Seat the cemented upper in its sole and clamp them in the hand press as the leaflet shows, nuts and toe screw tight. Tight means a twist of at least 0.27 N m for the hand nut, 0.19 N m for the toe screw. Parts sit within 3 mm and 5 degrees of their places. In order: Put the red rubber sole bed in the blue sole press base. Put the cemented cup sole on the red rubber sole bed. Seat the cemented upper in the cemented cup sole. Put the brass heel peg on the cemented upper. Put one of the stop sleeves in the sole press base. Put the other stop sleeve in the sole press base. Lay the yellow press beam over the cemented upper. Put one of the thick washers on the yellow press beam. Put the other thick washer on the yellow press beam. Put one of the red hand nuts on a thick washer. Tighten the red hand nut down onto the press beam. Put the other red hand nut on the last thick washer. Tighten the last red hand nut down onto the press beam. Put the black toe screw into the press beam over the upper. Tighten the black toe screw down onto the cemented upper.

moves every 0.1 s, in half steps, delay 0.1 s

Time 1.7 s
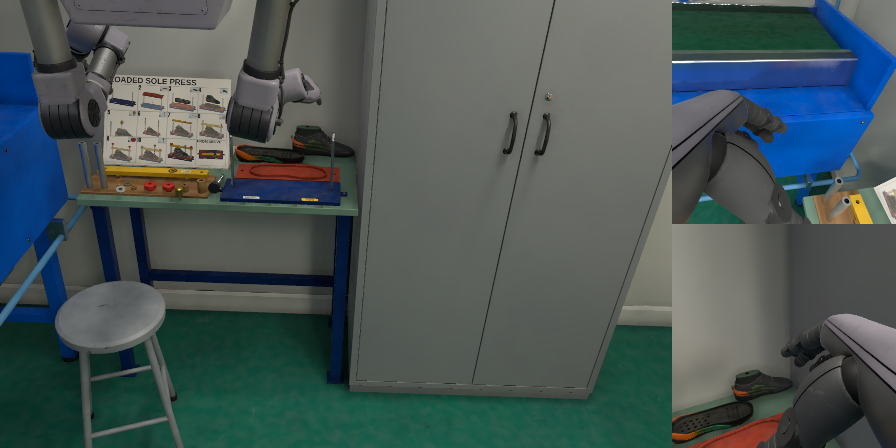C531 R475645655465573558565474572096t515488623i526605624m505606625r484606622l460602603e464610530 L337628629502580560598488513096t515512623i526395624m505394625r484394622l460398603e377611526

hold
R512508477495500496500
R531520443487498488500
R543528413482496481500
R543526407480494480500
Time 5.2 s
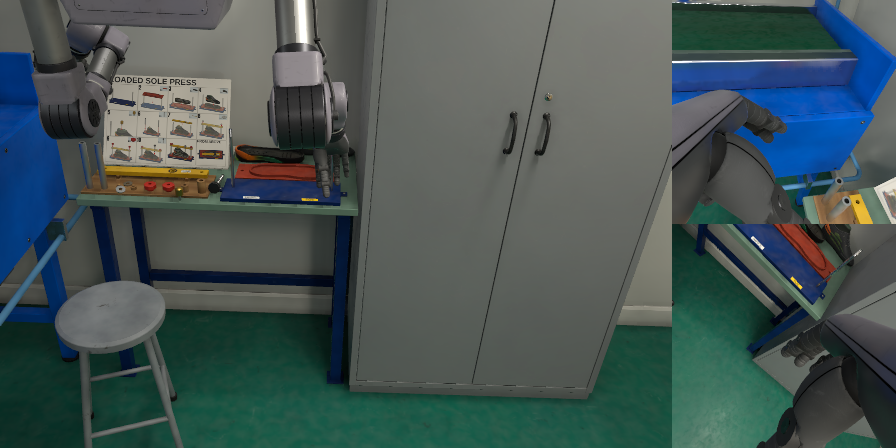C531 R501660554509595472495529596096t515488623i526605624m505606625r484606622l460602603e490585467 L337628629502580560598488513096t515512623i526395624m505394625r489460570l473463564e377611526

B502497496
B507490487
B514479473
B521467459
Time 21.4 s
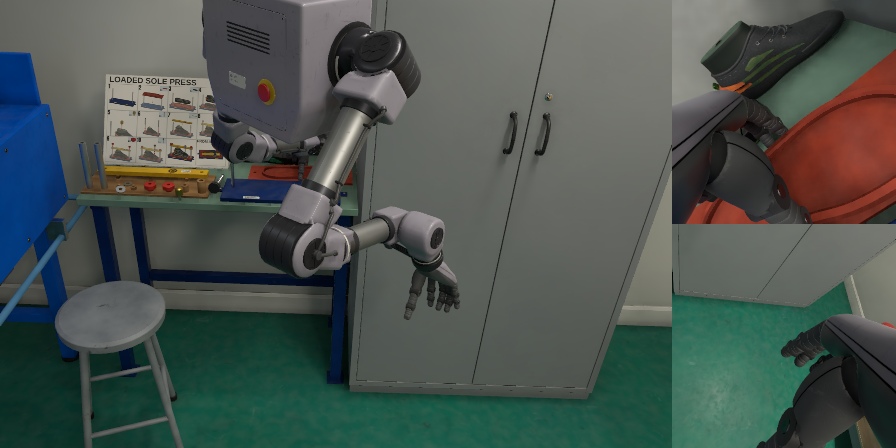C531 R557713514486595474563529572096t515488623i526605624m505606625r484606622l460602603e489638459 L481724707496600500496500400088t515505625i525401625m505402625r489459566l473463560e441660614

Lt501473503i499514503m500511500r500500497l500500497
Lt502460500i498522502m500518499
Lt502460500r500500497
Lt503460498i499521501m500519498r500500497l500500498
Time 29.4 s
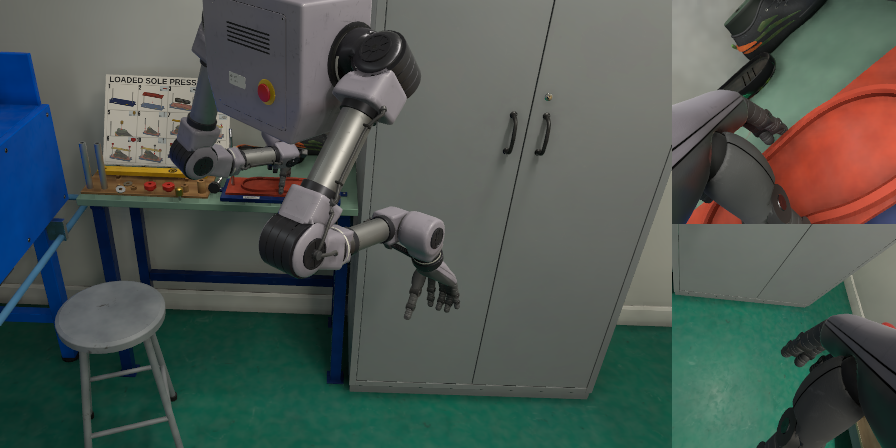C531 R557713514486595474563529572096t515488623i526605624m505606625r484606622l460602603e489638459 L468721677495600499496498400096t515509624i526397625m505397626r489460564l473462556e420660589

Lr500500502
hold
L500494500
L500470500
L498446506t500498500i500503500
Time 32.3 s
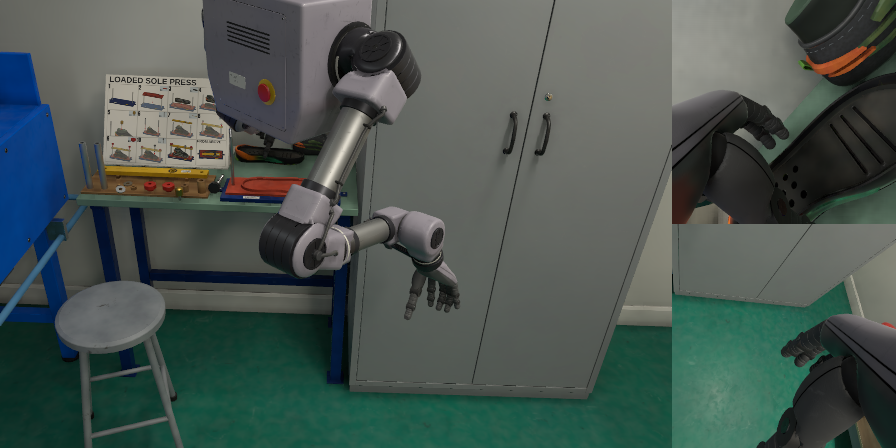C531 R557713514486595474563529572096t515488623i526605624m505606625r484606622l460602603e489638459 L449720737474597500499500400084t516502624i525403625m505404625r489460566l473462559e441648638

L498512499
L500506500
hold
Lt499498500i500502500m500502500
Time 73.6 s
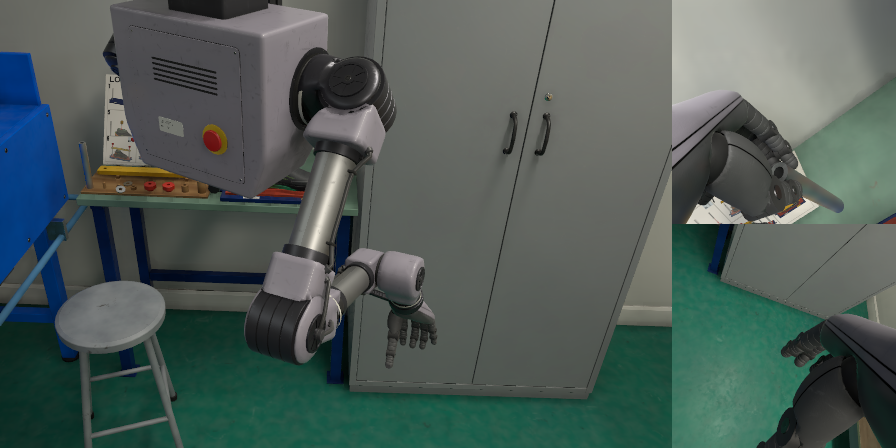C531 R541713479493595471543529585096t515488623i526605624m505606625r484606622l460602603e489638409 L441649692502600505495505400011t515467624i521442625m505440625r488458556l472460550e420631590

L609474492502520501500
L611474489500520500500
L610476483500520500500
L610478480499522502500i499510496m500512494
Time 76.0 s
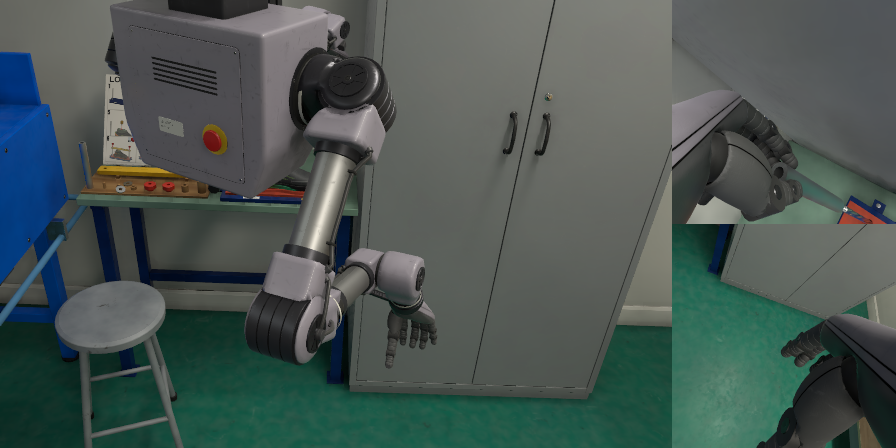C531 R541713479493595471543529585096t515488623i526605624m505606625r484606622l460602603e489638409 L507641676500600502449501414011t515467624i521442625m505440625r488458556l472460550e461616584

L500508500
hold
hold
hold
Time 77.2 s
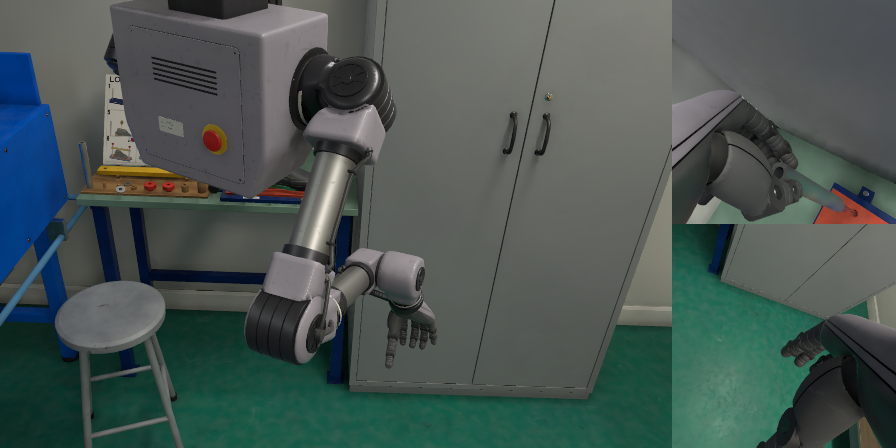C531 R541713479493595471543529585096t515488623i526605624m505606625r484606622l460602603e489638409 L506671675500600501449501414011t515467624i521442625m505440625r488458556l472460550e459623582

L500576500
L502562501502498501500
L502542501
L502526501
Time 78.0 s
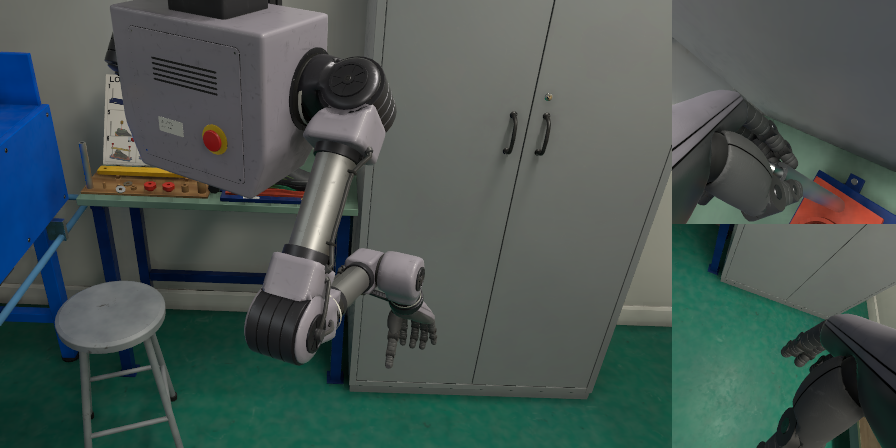C531 R541713479493595471543529585096t515488623i526605624m505606625r484606622l460602603e489638409 L507688675499600502450501413012t515467624i521442625m505440625r488458556l472460550e460617585

Lt500501500i500501500m500501500
Li500499500m500499500
hold
Lt500499500i500499500m500499500
Lt500500499i500499500m500499500
Lt500504500i501494500m500495500
Lt500507500i501490500m500492500r500502505l500501504
Li501492500m500494500r500503506l501502506
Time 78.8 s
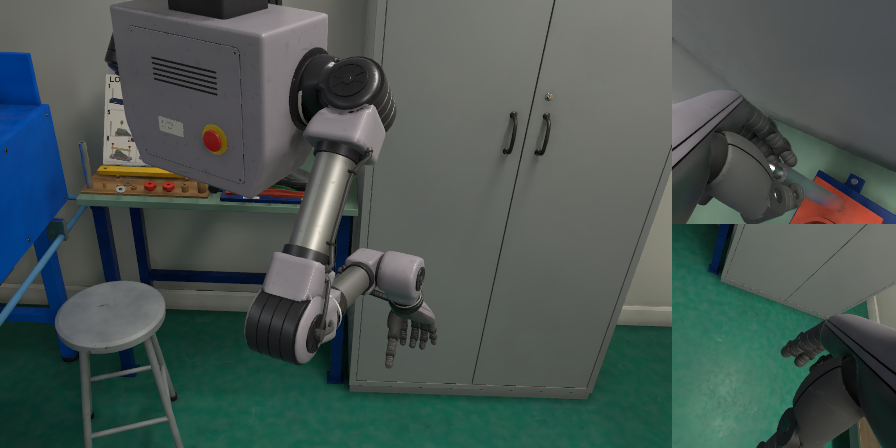C531 R541713479493595471543529585096t515488623i526605624m505606625r484606622l460602603e489638409 L507688675499600502450501413020t515471624i522437625m505435625r488458556l472460550e460617585

Lt500503500r500502508l501502506
Ll500501504
Lr500500504l500501503
hold
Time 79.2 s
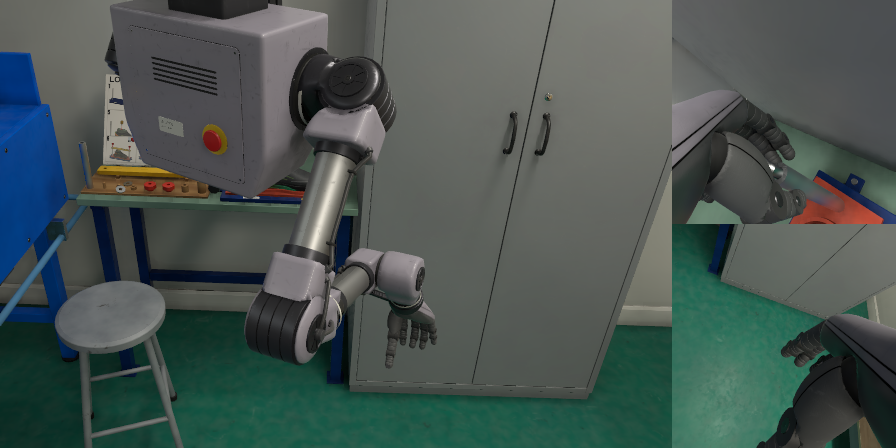C531 R541713479493595471543529585096t515488623i526605624m505606625r484606622l460602603e489638409 L507688675499600502450501413030t515476624i522431625m505431625r489460564l473462557e460617585

Ll500500502
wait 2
L495470504
L487444508500498500500t500502500i500497500m500497500
L459444521500492500500t500503500
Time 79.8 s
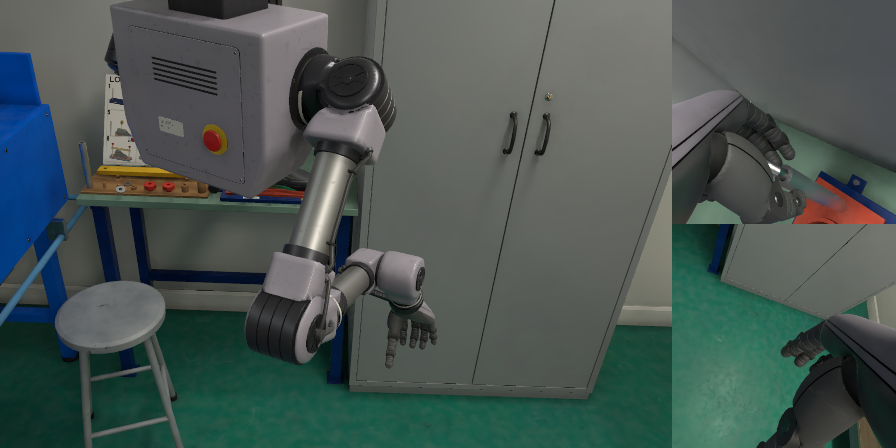C531 R541713479493595471543529585096t515488623i526605624m505606625r484606622l460602603e489638409 L506685676499600502450501413030t515476624i522431625m505431625r489460566l473462560e460618584

L429464534500486500500
L406478545500482503500
L401482545500480503500
L393486545502480501500
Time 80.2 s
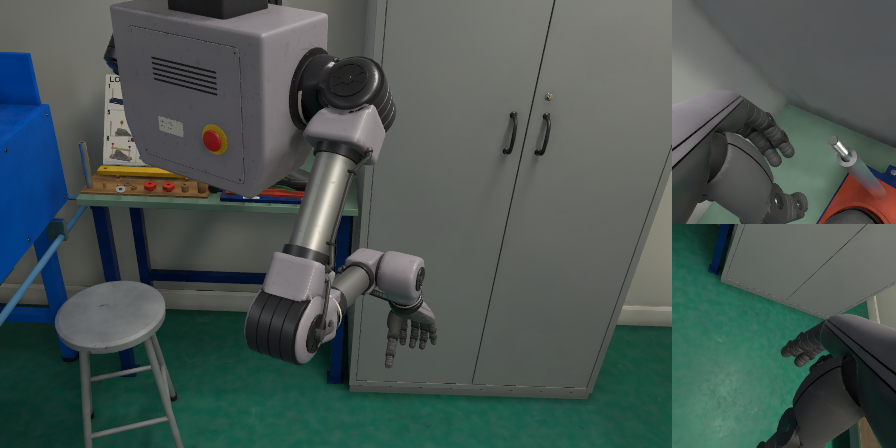C531 R541713479493595471543529585096t515488623i526605624m505606625r484606622l460602603e489638409 L491677683498600502459501409035t515478624i523428625m505428625r489460566l473462560e453624584

L391488541502480501500
L387488537502480501500
L388486536502480501500
L389486531502480501500
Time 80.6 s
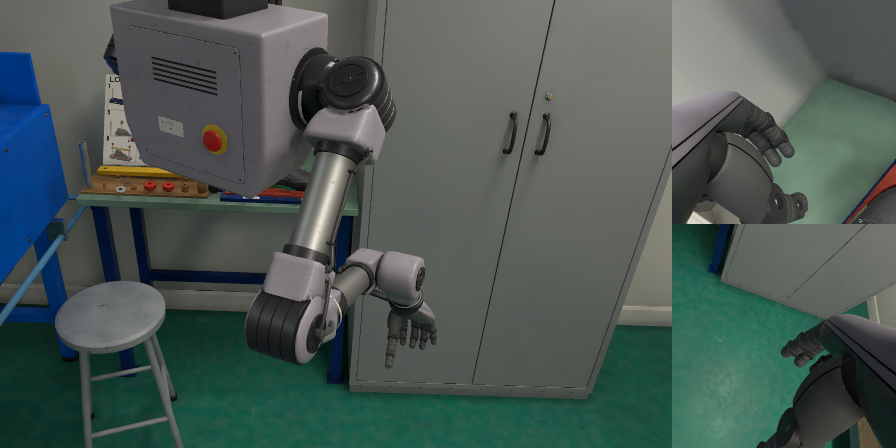C531 R541713479493595471543529585096t515488623i526605624m505606625r484606622l460602603e489638409 L469675691498600503472502404035t515478624i523428625m505428625r489460566l473462560e443626588

L391486525502480501500
L389488521500482503500
L386490519500482503500
L385486516502482501500
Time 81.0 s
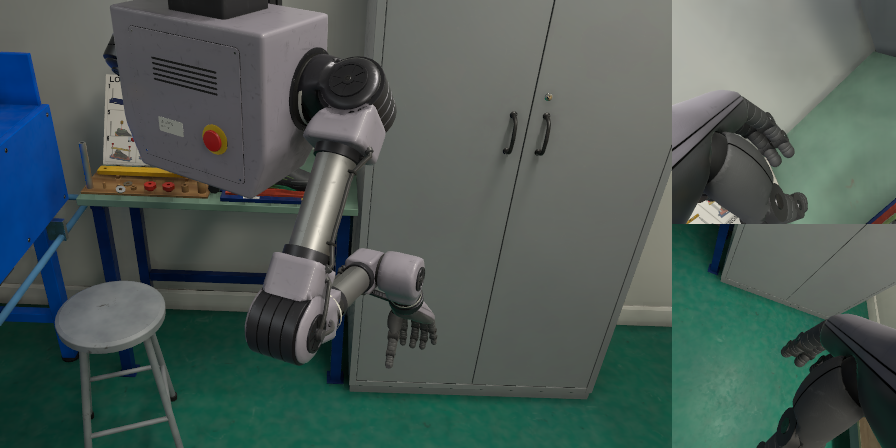C531 R541713479493595471543529585096t515488623i526605624m505606625r484606622l460602603e489638409 L446672696496600503486502401035t515478624i523428625m505428625r489460566l473462560e431628591

L386488512502482501500
L386488509502482501500
L384488505502482501500
L386486502502484501500
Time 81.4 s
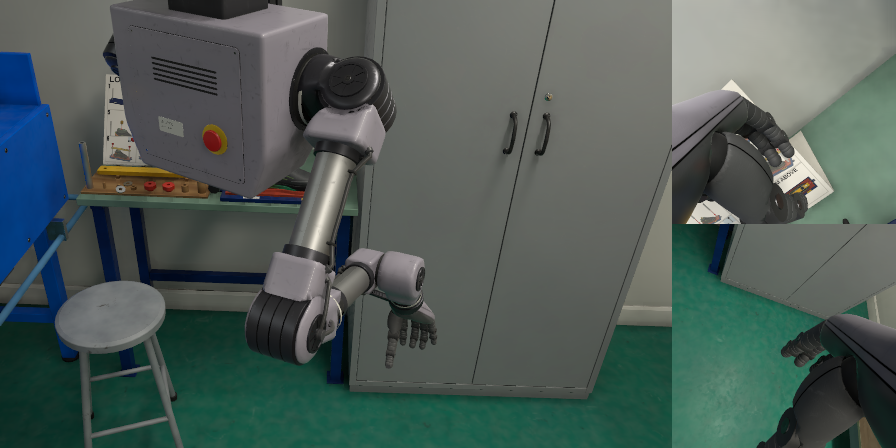C531 R541713479493595471543529585096t515488623i526605624m505606625r484606622l460602603e489638409 L425670698495600504497503400035t515478624i523428625m505428625r489460566l473462560e418629592

L387488497502484501500
L386488494502484501500
L384490490499482502500
L387490487499482502500
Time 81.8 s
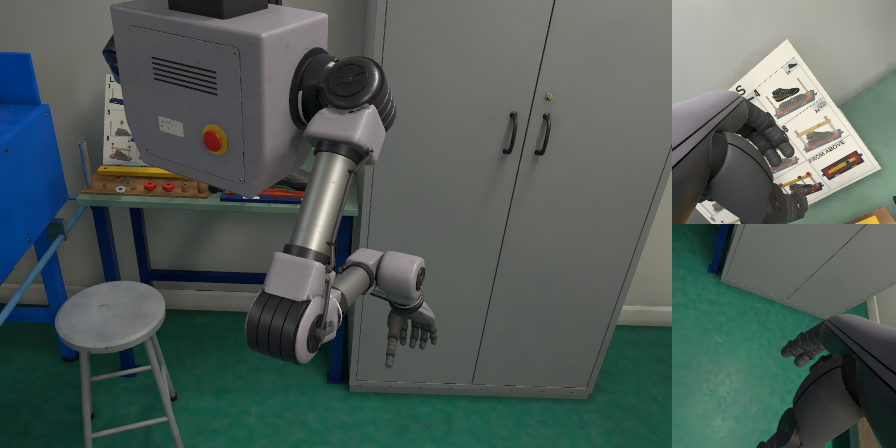C531 R541713479493595471543529585096t515488623i526605624m505606625r484606622l460602603e489638409 L398667698494600504510505401035t515478624i523428625m505428625r489460566l473462560e404629591

L388492483500484500500
L386494479500482500500
L386496474500482500500
L388500473500480500500
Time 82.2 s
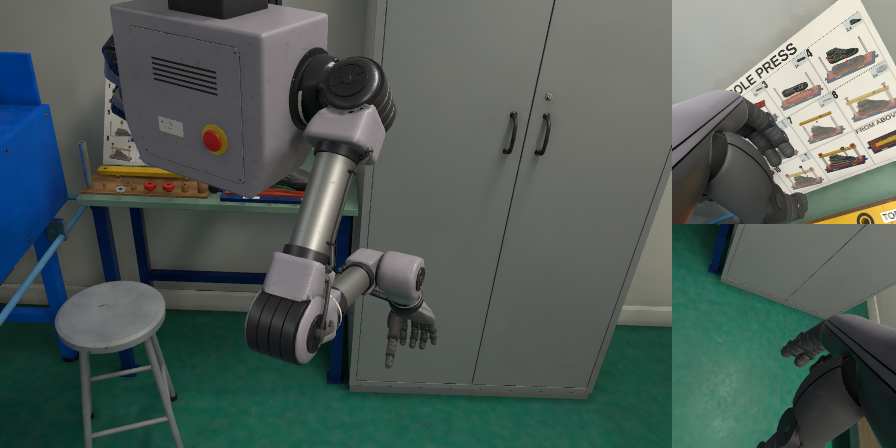C531 R541713479493595471543529585096t515488623i526605624m505606625r484606622l460602603e489638409 L375665694493600503523504403035t515478624i523428625m505428625r489460566l473462560e389627588

L390504470498480499500
L389510464498478499500
L390516460498474499500
L394526458498472496500
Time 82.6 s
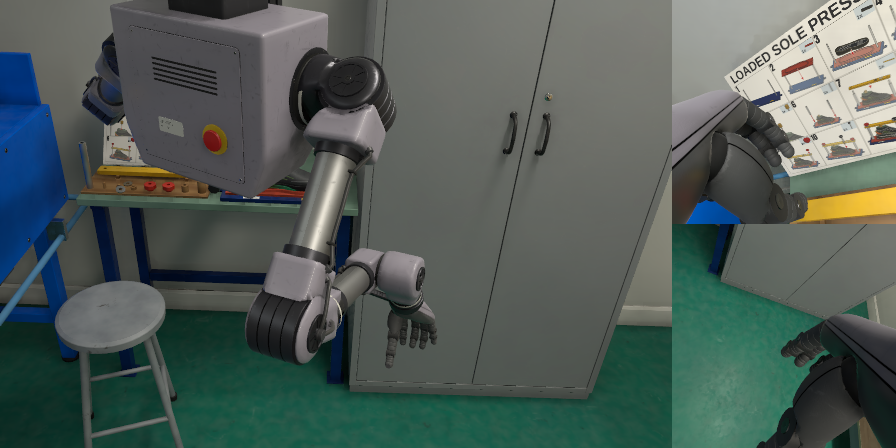C531 R541713479493596471543529585096t515488623i526605624m505606625r484606622l460602603e489638409 L352667687494600501537503407035t515478624i523428625m505428625r489460566l473462560e375624583

L398534456499472494500
L402540454501470496500
L407546450501468496500
L411552448501466496500
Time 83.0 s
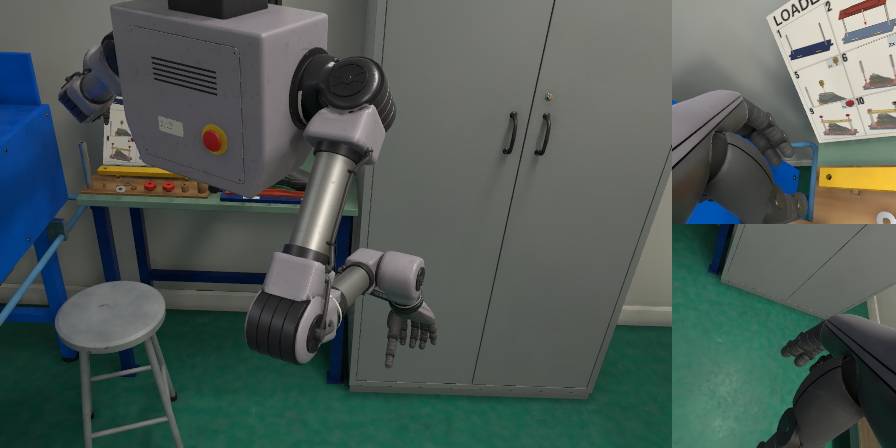C531 R541713479493595471543529585096t515488623i526605624m505606625r484606622l460602603e489638409 L332674678497600500555501417035t515478624i523428625m505428625r489460566l473462560e365621577

L419554449501466496500
L448534466501478498500
L481512488500492500500
hold
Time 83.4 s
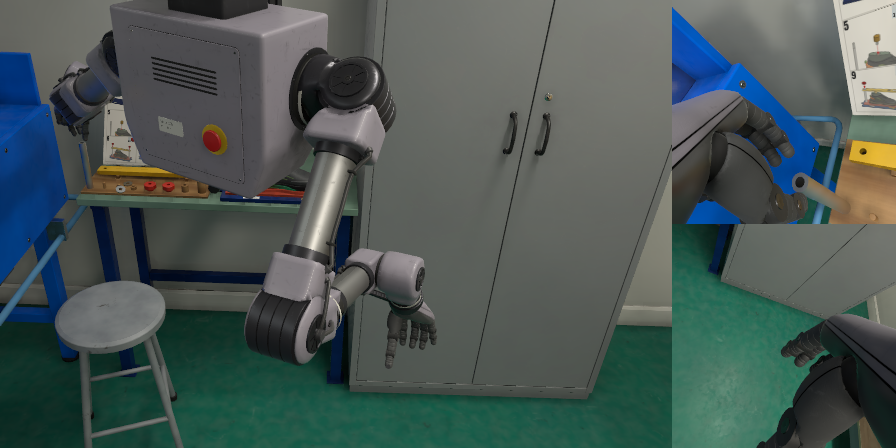C531 R541713479493595471543529585096t515488623i526605624m505606625r484606622l460602603e489638409 L319682669500600500570500429035t515478624i523428625m505428625r489460566l473462560e362621574

L502500501
L501504498
L500516500
L502528501
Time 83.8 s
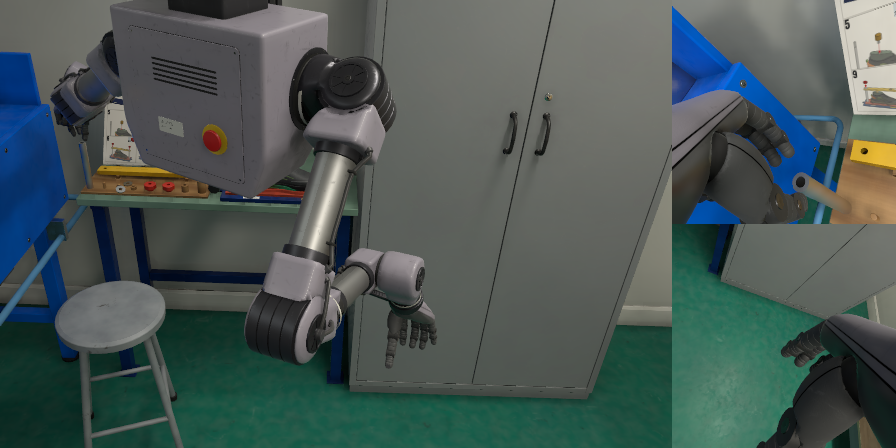C531 R541713479493595471543529585096t515488623i526605624m505606625r484606622l460602603e489638409 L318683669500600500570500429035t515478624i523428625m505428625r489460566l473462560e362622574

L503534502
L502532501
L500528500
L500522500
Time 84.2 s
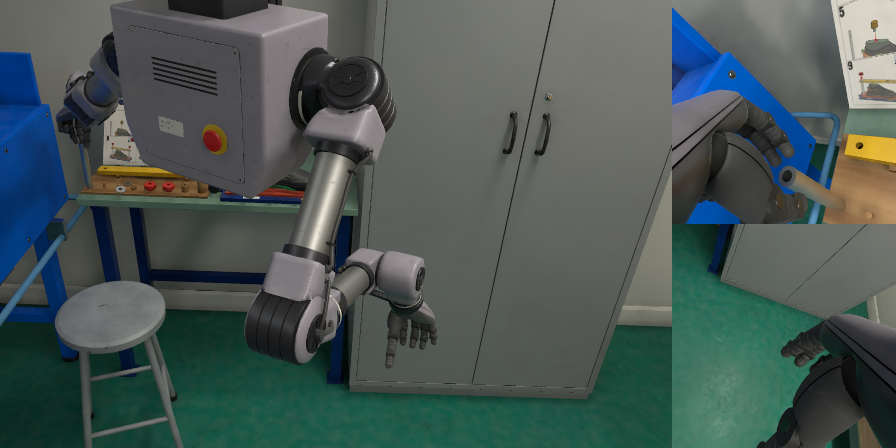C531 R541713479493595471543529585096t515488623i526605624m505606625r484606622l460602603e489638409 L319689669500600500570500429035t515478624i523428625m505428625r489460566l473462560e367624578

hold
L502504501
hold
Lt500498500i500501500m500502500
Lt500495500i500504500m500505500
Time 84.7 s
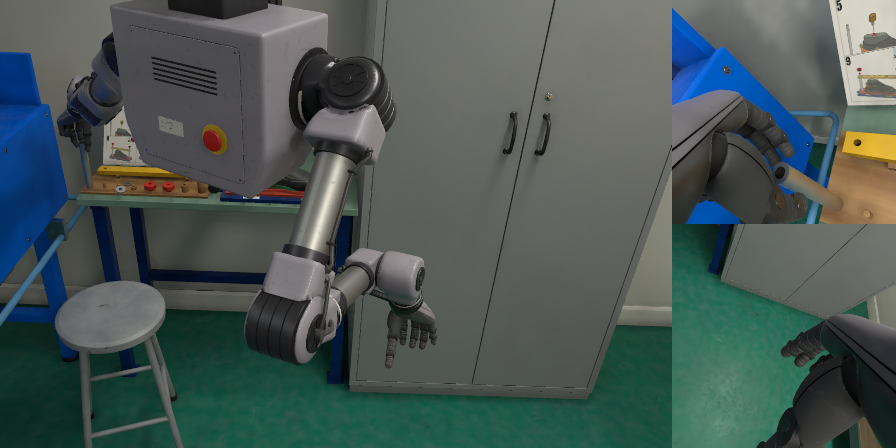C531 R541713479493595471543529585096t515488623i526605624m505606625r484606622l460602603e489638409 L319692669500600500570500429035t515478624i523428625m505428625r489460566l473462560e370624580

Lt500491500i499507500m500508500
Lt500489500i499510500m500510500
Lt500490500i499511500m500510500
Lt501493498i500504499m500504498r500500499l500500499
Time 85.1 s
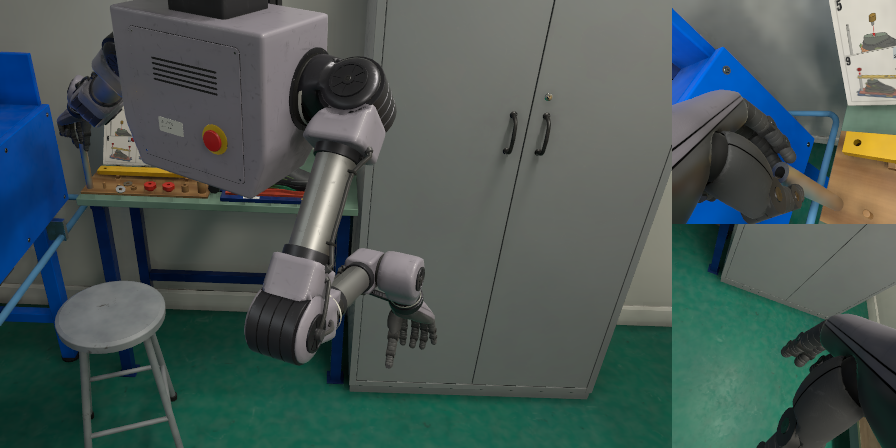C531 R541713479493595471543529585096t515488623i526605624m505606625r484606622l460602603e489638409 L319692669500600500570500429017t515469624i522437625m505437625r489460566l473462560e370624580

Lt502481493i499508497m500509495r500500497l500500497
Lt504470486i499512494m500514492
Lt503471487i499514495m500515493r500500497
L500498500t503471487i499515495m500516493r500500497l500500498
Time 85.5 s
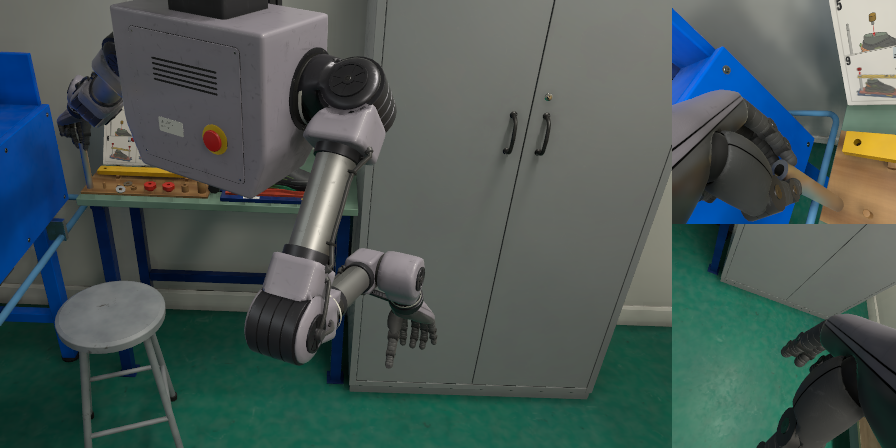C531 R541713479493595471543529585096t515488623i526605624m505606625r484606622l460602603e489638409 L319692669500600500570500429011t515465623i522439624m505439624r489460563l473462557e370624580

L500494500l500500498
L498482499i499515494m500517492r500500497l500500498
L499470502m500516492r500499497l500500498
L500462500t504473488i499514495m500515493l500499498
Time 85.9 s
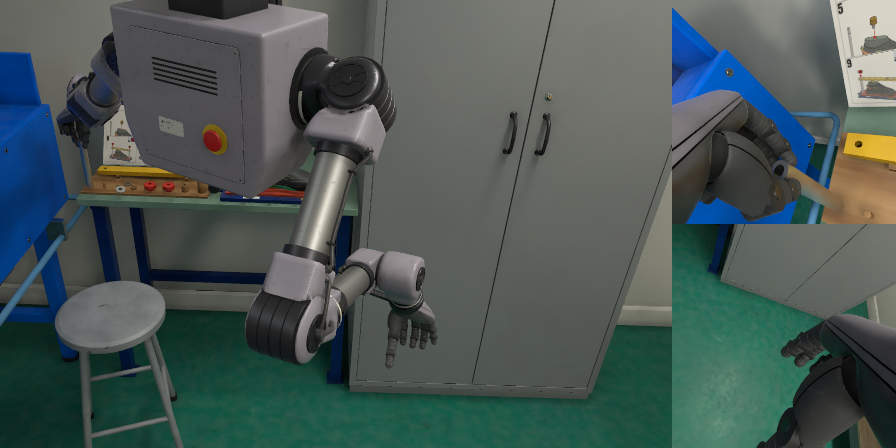C531 R541713479493595471543529585096t515488623i526605624m505606625r484606622l460602603e489638409 L319689669500600500570500429011t515465623i522440625m505439625r489460560l473462555e369624578

L502460501t504472487m500516493r500499498l500499498
L500462500t504470486i499514494m500516492r500499498l500499498
L500464500
L500476500t504472487m500516492r500499499l500499499
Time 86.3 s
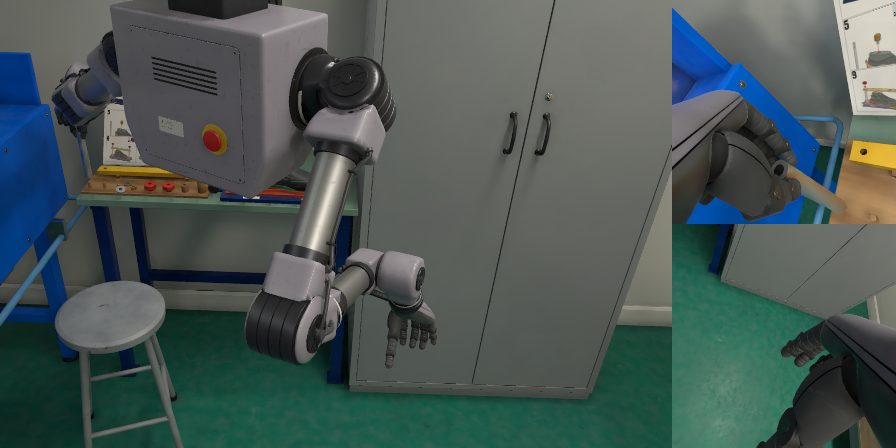C531 R541713479493595471543529585096t515488623i526605624m505606625r484606622l460602603e489638409 L319682669500600500570500429010t515465623i522440625m505439625r488459557l473461552e362622574

L500490500
hold
hold
L542486514498512499500
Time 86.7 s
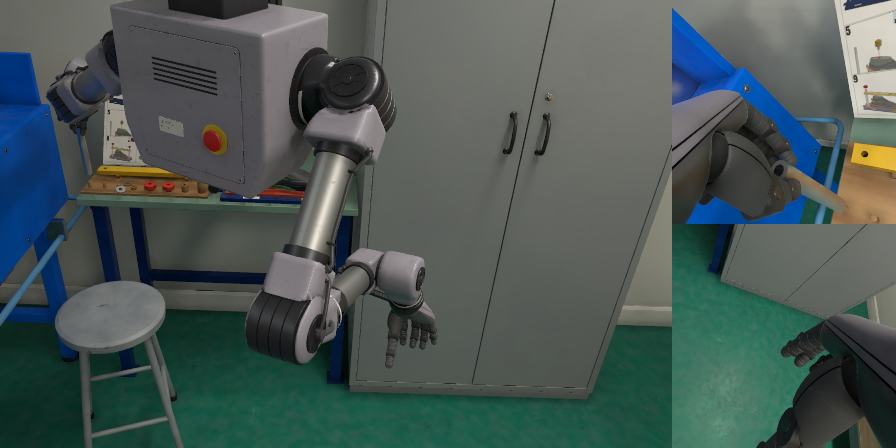C531 R541713479493595471543529585096t515488623i526605624m505606625r484606622l460602603e489638409 L319680669500600500570500429011t515465623i522440624m505439625r488458556l472460552e360620573

L584472528497524500500
L610464533497530500500
L611464529496530499500
L609462522496528499500
